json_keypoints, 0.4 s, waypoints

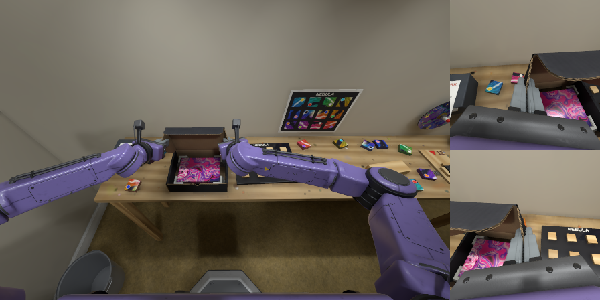R 584 -10 184, 81 20 -55, 28 -96 6, 6. L 581 233 183, 82 -19 -55, -26 -96 -6, 6. Base. Head 0 50. Camera 128 0 679, 64 0 -77, 0 -100 0
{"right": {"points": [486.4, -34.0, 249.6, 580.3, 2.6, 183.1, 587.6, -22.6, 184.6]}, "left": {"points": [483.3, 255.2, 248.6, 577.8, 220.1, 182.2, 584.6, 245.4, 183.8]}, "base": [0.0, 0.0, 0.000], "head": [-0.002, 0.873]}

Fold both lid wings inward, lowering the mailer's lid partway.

{"right": {"points": [479.5, 1.8, 248.3, 581.0, 13.9, 184.2, 581.0, -10.0, 184.1]}, "left": {"points": [477.8, 219.2, 246.7, 579.7, 209.4, 183.0, 579.2, 233.0, 182.9]}}
